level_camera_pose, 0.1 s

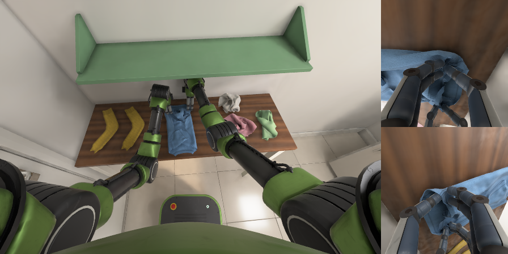R -6 694 569, -4 94 -34, 5 -34 -94, 9, tips 0 -13 146, 12 13 147, -12 13 147. L -130 703 553, 7 100 1, -12 0 99, 1, tips 0 9 146, 12 -9 147, -12 -9 147. Base. Camera 1531, 0 85 52, 100 0 0
R499673392496594466505466406009t500500500i500500500m500500500 L467676388507600501488500599001t500500500i500500500m500500500 B500500500

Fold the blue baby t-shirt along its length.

R498673392496594466505466406001t500505500i500495500m500495500 L468676388507600501488500599000t500495500i500506500m500505500
